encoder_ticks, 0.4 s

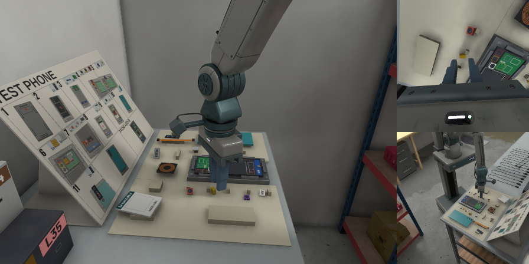R joints -5 47 -17 106 25 31 -76, 554 -69 33, 0 0 -100, 73 -68 0, 23. Torso joints 559. Camera 391 393 390, 37 -82 -44, -91 -41 -1
1988,2583,1851,3253,2336,2396,1183,23,559

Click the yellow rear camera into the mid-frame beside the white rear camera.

1997,2610,1865,3243,2340,2379,1178,23,559
